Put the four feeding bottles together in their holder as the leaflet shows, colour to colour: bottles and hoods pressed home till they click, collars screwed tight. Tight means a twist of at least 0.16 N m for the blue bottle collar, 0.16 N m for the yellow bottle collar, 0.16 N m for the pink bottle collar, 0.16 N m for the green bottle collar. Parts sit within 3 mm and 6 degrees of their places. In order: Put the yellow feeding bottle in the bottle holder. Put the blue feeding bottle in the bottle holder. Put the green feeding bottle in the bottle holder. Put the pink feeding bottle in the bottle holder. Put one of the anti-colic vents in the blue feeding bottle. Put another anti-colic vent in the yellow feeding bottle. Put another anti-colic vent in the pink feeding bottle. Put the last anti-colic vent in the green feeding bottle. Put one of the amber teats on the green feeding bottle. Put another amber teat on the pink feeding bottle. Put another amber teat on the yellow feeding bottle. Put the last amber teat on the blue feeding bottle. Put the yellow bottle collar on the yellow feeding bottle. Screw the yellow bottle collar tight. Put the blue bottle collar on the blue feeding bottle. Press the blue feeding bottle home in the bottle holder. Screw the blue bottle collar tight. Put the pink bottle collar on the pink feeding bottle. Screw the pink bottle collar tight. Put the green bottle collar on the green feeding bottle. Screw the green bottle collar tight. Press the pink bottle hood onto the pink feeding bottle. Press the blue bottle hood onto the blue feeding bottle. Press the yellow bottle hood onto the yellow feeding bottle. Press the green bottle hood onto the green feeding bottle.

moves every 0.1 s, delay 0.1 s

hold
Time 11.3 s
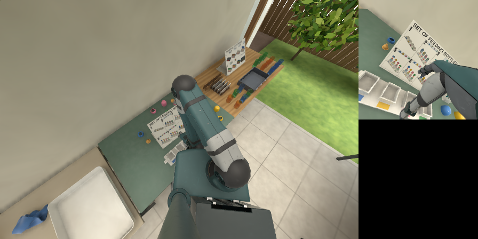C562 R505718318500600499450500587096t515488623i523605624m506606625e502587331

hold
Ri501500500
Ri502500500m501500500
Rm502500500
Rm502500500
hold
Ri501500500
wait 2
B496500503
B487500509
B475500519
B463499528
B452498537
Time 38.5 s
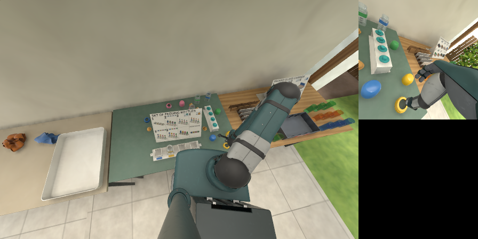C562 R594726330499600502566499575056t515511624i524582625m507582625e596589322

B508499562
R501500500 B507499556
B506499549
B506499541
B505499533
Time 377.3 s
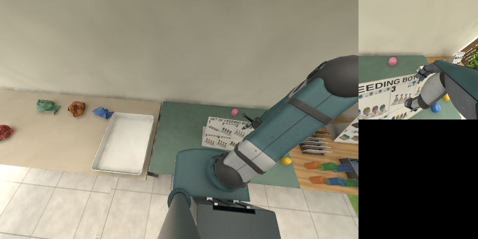C562 R614683339486599507584508554062t515508624i523585625m507586625e582545298

R524506562499488496500
R522513563499488496500
R520518563499488495500
R517522562499489495500
R515527560500489495500
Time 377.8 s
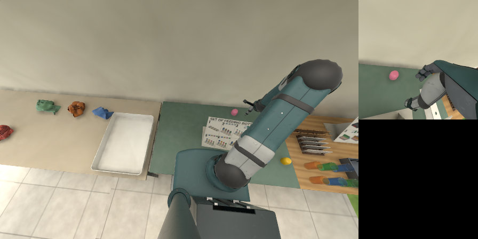C562 R626688371492600501570505571062t515509624i523585625m507585625e584557311

R512532558500490496500
R509540553501491496500
R507548546501493496500
R505557536501494497500
R504561526501496498500
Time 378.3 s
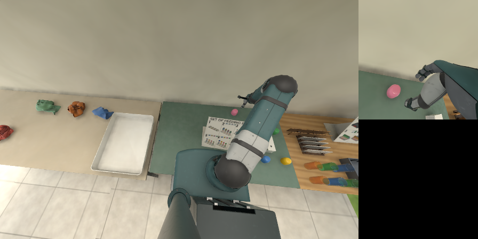C562 R632708399498600499558502582062t515509624i523585625m507585625e588583327

R502562516501498498500
R500558509
R499546503501499499500
R499533500
R500518499
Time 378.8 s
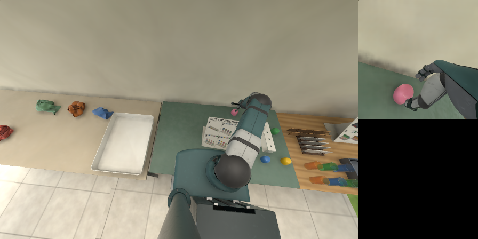C562 R633736406499600499555501584062t515509624i523585625m507585625e589615332

hold
hold
hold
R500508500
R501516500
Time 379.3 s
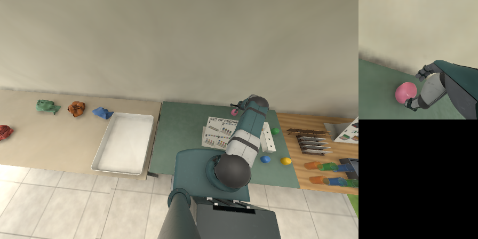C562 R633739406500600500555500584062t515509624i523585625m507585625e589619332

R501521499
R500522499t500505500i500495500m500495500
R500520499
R500516500i500495500m500495500
R500510500t500504500i500495500m500495500
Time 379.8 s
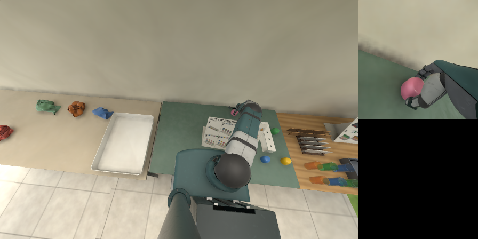C562 R633750405500600499555501584054t515512624i523581625m507581625e588631330

Rt500499500i500495500m500495500
Rt500503500i500499500m500499500
R500501500t500512499i500496500m499496499
Rt501521497i500493499m499493498
Rt501522497i499491499m500491498
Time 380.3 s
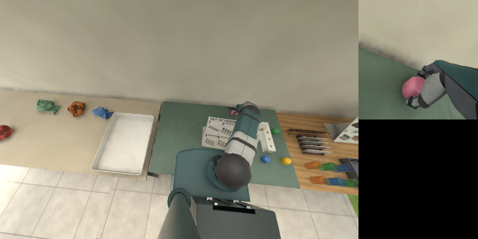C562 R633752405500600500555500584049t515514624i524578625m506578625e588634330

Rt502522496i499489498m500489497
Ri499488498m500488497
R499498500
R496487500
R490474501501499500500
R474464501500496500500
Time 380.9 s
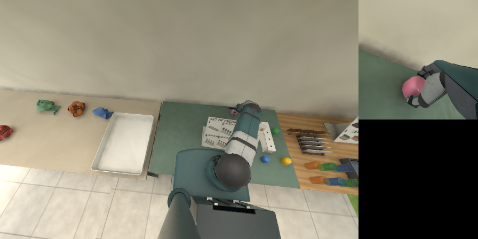C562 R632748405500600500555500584046t515516624i524577625m507577625e588631330

R457461500500493500500
R444464499500492500500
R438470497499491500500
R436474494499490501500
R434477492499490501500
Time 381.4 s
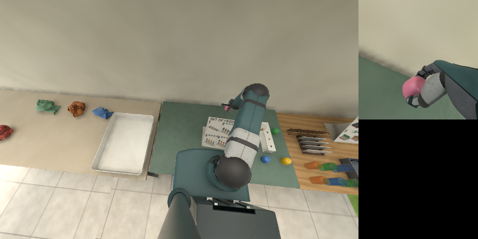C562 R607730404501600501543499590046t516516624i524577625m507577625e581603337

R433479488499489501500
R432481485499489500500
R433482481499489500500
R435483478499489501500
R436484474500489501500
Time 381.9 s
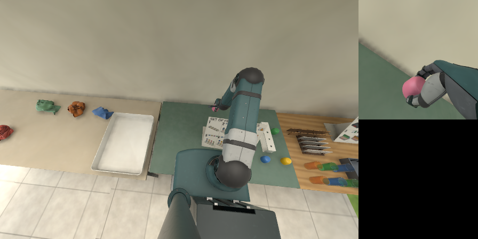C562 R573719396501600500524500597046t516516624i524577625m507577625e564585339

R436485471500488501500
R438485467499488500500
R440485463499487500500
R443484459499487500500
R446484456499487501500
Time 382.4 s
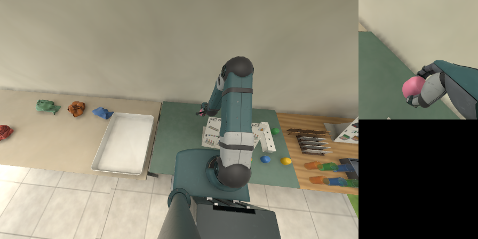C562 R543711378501600500502500600046t516516624i524577625m507577625e547572336

R450485454500488501500
R456486454500488501500
R466489461499490500500
R476493471499492500500
R486497485
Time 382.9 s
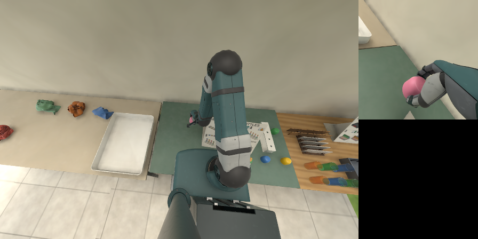C562 R522703356501600500482500598046t516516624i524577625m507577625e532563330

R494499495
hold
hold
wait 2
R499500501
R499500501500500500500
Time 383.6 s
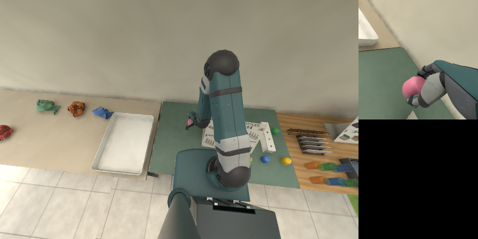C562 R520703353500600500480500598046t516516624i524577625m507577625e529562329

hold
hold
hold
B499500504
B497500510
B495500519
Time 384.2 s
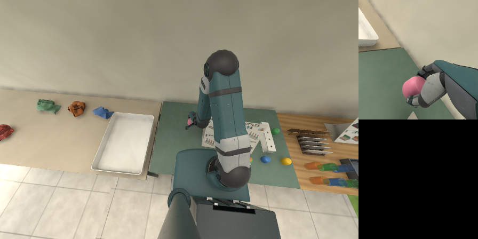C562 R520703354500600500480500598046t516516624i524577625m507577625e529562329

Rt501521496m500490498 B494500527
R499500499 B492500534
B490500540
B488499547
B486499554
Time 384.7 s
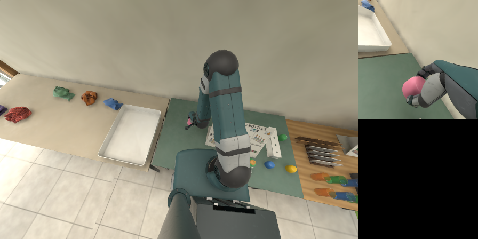C562 R519703353500600500480500598046t515516624i524577625m507577625e530562329

B484499560
B483499565
B482499570
R499499500 B481499574
B480499578
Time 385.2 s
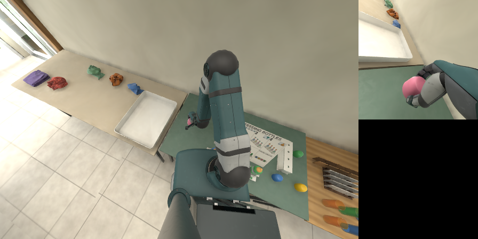C562 R519703353500600500480500598046t515516624i524577625m507577625e531562330

B480498581
R500500499500500500500 B479498583
B478498584
B478498584
B478498585
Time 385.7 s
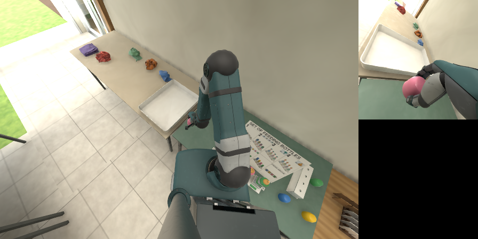C562 R519703353500600500480500598046t515516624i524577625m507577625e531562330

B478498584
B479498583
B479498582
B480498579
B481498575
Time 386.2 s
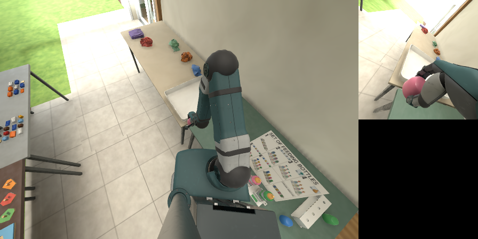C562 R519703353500600500480500598046t515516624i524577625m507577625e531562330

B482498571
B482498567
R501500500 B484499562
B485499556
B487499550
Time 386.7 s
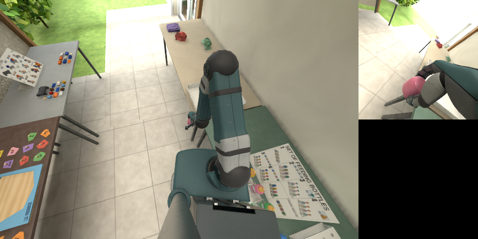C562 R519703354500600500480500598046t515516624i524577625m507577625e530562330

B489499545
B491499538
B493499531
B494499523
R501500501 B496499516
